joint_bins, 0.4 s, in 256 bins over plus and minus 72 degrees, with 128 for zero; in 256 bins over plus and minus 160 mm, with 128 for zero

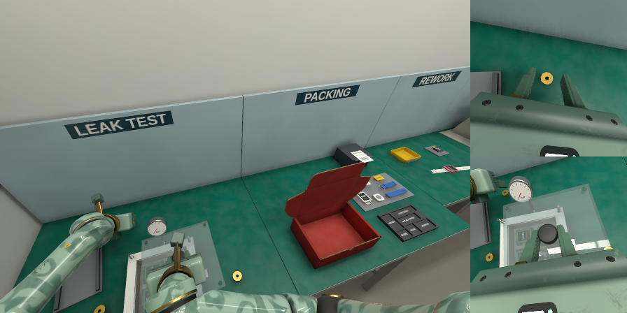R joints 20 3 -67 108 12 -113 -81, 385 37 150, 71 2 -70, 2 -100 0, 31. L joints 39 23 -48 67 32 -51 -132, 625 213 62, 67 -7 -74, -9 -100 1, 46. Torso joints 430. Base. Camera 120 -27 678, 74 -25 -63, -32 -95 0

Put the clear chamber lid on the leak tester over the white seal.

131 114 122 108 121 131 135 47 129 127 127 124 128 130 126 107 128 128 128 128
